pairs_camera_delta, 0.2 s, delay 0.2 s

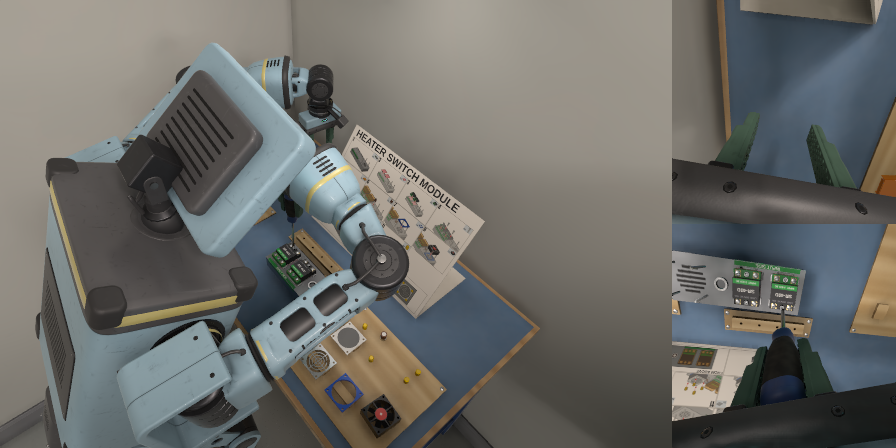R -102 -37 1028, -1 59 81, -86 -41 29, 29. L -47 -230 1300, -3 64 76, -85 38 -36, 51. Base. Camera 973, 4 -64 -76

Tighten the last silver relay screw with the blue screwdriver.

R: position x=-1 y=+0 z=+1 rotation rx=+0.3 ry=-4.5 rz=-5.3 grip=-29 | L: position x=+0 y=+0 z=+0 | base forward=+0 left=+0 turn_left=+0.0
